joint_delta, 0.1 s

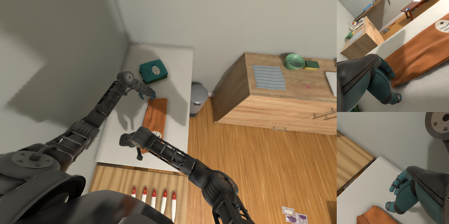R joints 32 -6 -87 85 47 -61 -27, 186 253 90, 1 -4 -100, -37 93 -4, 27, tips 15 26 124, 21 68 125, 4 68 125, -13 68 122. L joints 12 27 -2 74 59 -78 -77, 494 347 41, -3 6 -100, -38 92 6, 44, tips 15 -18 125, 21 -76 125, 4 -76 125, -12 -77 121. Torso joints 497. Base. Camera 209 26 834, 32 17 -93, 47 -88 0

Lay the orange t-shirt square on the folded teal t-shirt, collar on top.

R500500500500500500500499t500500500i500500500m500500500r500500500 L499503501510502493507501t500500500i500501500m500500500r500500500 B500500500
